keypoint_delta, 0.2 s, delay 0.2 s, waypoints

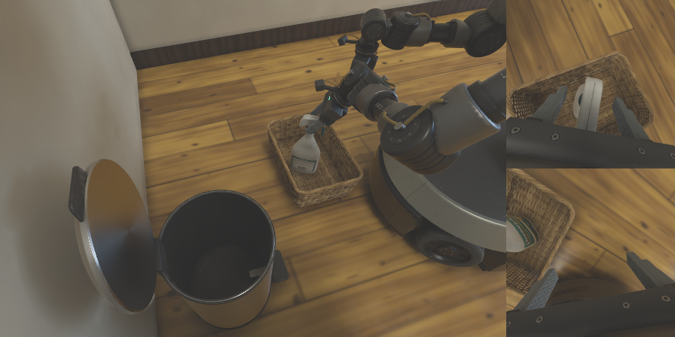R 353 626 844, 0 100 0, 48 0 88, 110. L 183 644 675, -50 85 17, 32 0 95, 72. Camera 902, -1 80 60, 100 2 0

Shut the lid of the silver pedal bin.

R500500500 L528442490502499503499499495
